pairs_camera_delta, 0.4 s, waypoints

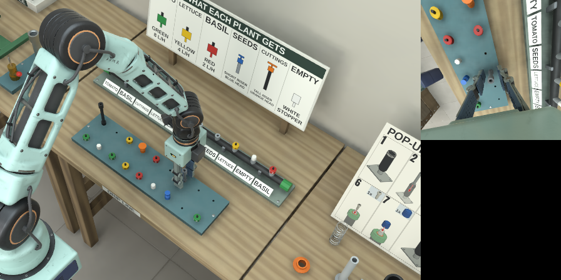R -70 97 1472, -6 59 81, 61 -62 49, 34. Base. Camera 1290, 6 -58 -81

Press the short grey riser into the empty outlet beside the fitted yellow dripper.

position x=+0 y=+0 z=+0 rotation rx=+0.1 ry=+0.1 rz=+0.0 grip=-34 | base forward=+0 left=+0 turn_left=+0.0
